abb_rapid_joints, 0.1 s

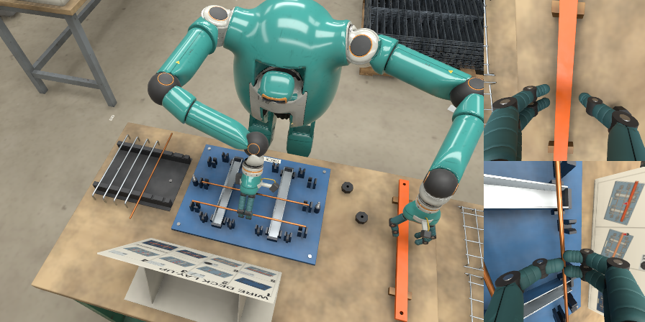R joints 98 34 -91 97 -121 71 -87, 537 -4 59, 50 0 -86, 86 0 50, 0, tips 0 -9 129, 12 7 131, -12 6 131. L joints 55 84 -50 91 -93 74 -70, 486 465 58, 16 0 -99, 0 -100 0, 44, tips 0 31 145, 12 -30 147, -12 -30 147. Torso joints 477. Base. Camera 1001 147 1045, -54 -18 -82, -26 96 -4
T_ROB_R: MoveAbsJ [98.3,33.6,-90.5,96.9,-120.9,71.2,-86.8], vmax, fine, tool0;
T_ROB_R: g_MoveTo 0.0;
T_ROB_R: Set_thumb [0.0,-9.4,129.1];
T_ROB_R: Set_index [11.5,6.6,130.5];
T_ROB_R: Set_middle [-11.5,6.5,130.6];
T_ROB_L: MoveAbsJ [55.2,84.4,-50.0,90.7,-92.9,74.1,-69.8], vmax, fine, tool0;
T_ROB_L: g_MoveTo 43.5;
T_ROB_L: Set_thumb [0.0,30.8,145.3];
T_ROB_L: Set_index [11.5,-29.9,146.6];
T_ROB_L: Set_middle [-11.5,-29.7,146.5];
Set_torso [476.6];
Set_base [0.0,0.0,0.0];

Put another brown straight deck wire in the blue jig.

T_ROB_R: MoveAbsJ [97.3,33.3,-91.2,96.7,-122.2,70.6,-86.1], vmax, fine, tool0;
T_ROB_R: Set_thumb [0.0,5.5,117.1];
T_ROB_R: Set_index [11.5,-6.5,121.6];
T_ROB_R: Set_middle [-11.5,-6.6,121.7];
T_ROB_L: g_MoveTo 43.7;
T_ROB_L: Set_thumb [0.0,30.4,145.5];
T_ROB_L: Set_index [11.5,-29.5,146.6];
T_ROB_L: Set_middle [-11.5,-29.5,146.5];
